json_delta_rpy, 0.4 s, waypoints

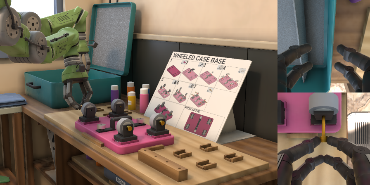R 440 62 87, 0 -35 -94, -100 -1 1, 8, tips 18 -12 147, 18 12 146, -18 6 144, -18 -6 144. L 607 425 155, 0 0 -100, -1 -100 0, 43, tips 18 30 146, 18 -29 146, -18 -29 146, -18 29 146. Base. Camera -134 -1233 404, 53 83 -19, 84 -54 0

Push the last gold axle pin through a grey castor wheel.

{"right": {"position": {"x": -0.1, "y": -2.9, "z": 0.4}, "rotation": {"roll": -0.1, "pitch": 0.0, "yaw": -0.8}, "grip": 0.00, "thumb": {"thumb_x": 0.0, "thumb_y": 11.1, "thumb_z": -5.0}, "index": {"index_x": 3.0, "index_y": -16.0, "index_z": -7.0}, "middle": {"middle_x": 0.0, "middle_y": -9.7, "middle_z": -4.6}, "ring": {"ring_x": 0.0, "ring_y": 9.7, "ring_z": -4.6}}, "left": {"position": {"x": -0.4, "y": -0.5, "z": 0.4}, "rotation": {"roll": 0.4, "pitch": 0.0, "yaw": 0.1}, "index": {"index_x": 0.0, "index_y": 0.1, "index_z": 0.9}, "middle": {"middle_x": 0.0, "middle_y": 0.4, "middle_z": 0.0}, "ring": {"ring_x": 0.0, "ring_y": -0.9, "ring_z": -0.8}}}
